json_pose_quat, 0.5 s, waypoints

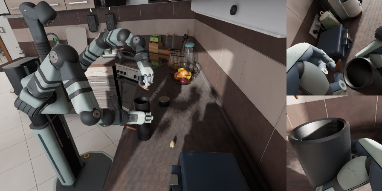R 545 -142 983, 18 83 -53, 98 -20 1, 66, tips 13 -5 105, 18 73 105, 4 75 106, -10 73 102. L 552 -125 1114, -12 -12 -99, -57 82 -3, 0, tips 14 -29 90, 16 -47 91, 5 -37 56, -9 -36 49. Camera 642 -738 1431, -13 86 -50, 99 11 -7
{"right": {"position": [0.545, -0.142, 0.983], "rotation": [0.301, -0.676, -0.556, -0.379], "gripper": 0.066, "thumb": [0.013, -0.005, 0.105], "index": [0.018, 0.073, 0.105], "middle": [0.004, 0.075, 0.106], "ring": [-0.010, 0.073, 0.102]}, "left": {"position": [0.552, -0.125, 1.114], "rotation": [0.076, 0.299, -0.950, 0.038], "gripper": 0.000, "thumb": [0.014, -0.029, 0.090], "index": [0.016, -0.047, 0.091], "middle": [0.005, -0.037, 0.056], "ring": [-0.009, -0.036, 0.049]}}

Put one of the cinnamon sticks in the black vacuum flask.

{"right": {"position": [0.545, -0.142, 0.982], "rotation": [0.303, -0.677, -0.555, -0.377], "gripper": 0.051, "thumb": [0.013, 0.020, 0.107], "index": [0.017, 0.054, 0.104], "middle": [0.004, 0.066, 0.105], "ring": [-0.010, 0.068, 0.102]}, "left": {"position": [0.534, -0.155, 1.114], "rotation": [0.121, 0.341, -0.931, 0.042], "thumb": [0.014, -0.031, 0.089], "index": [0.016, -0.044, 0.090], "ring": [-0.009, -0.035, 0.049]}}
